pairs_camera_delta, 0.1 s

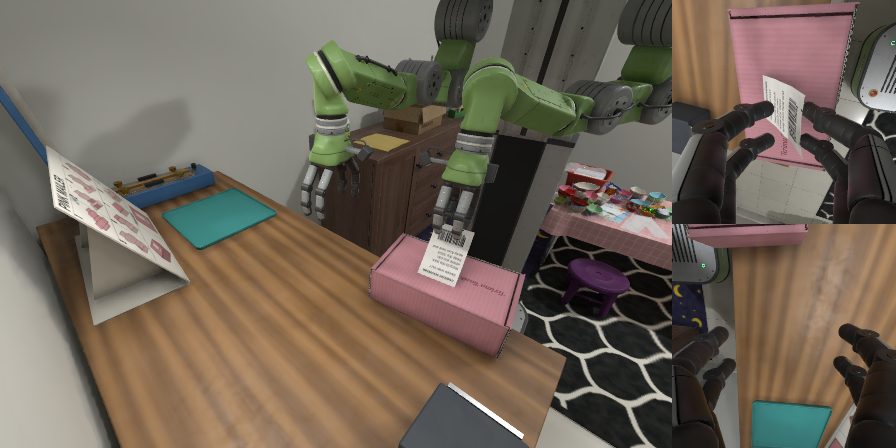R -7 -52 662, 1 84 54, -58 45 -68, 106, tips 19 -61 147, 18 61 147, -18 61 147, -18 -60 147. L 226 8 599, -11 92 38, 57 -25 78, 25, tips 19 23 147, 18 -18 146, -18 -17 146, -18 24 147. Base. Camera 1287, -1 -84 -54

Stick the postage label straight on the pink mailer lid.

R: position x=+18 y=-3 z=+12 rotation rx=-1.0 ry=-5.6 rz=-2.3 grip=-1 thumb thumb_x=+0 thumb_y=+1 thumb_z=+0 index index_x=+0 index_y=+0 index_z=+0 middle middle_x=+0 middle_y=+0 middle_z=+0 ring ring_x=+0 ring_y=+0 ring_z=+0 | L: position x=-1 y=-4 z=-5 rotation rx=-1.3 ry=-0.6 rz=+0.9 grip=-1 thumb thumb_x=+0 thumb_y=-1 thumb_z=+0 index index_x=+0 index_y=+0 index_z=+0 middle middle_x=+0 middle_y=+0 middle_z=+0 ring ring_x=+0 ring_y=+0 ring_z=-1 | base forward=+0 left=+0 turn_left=+0.0
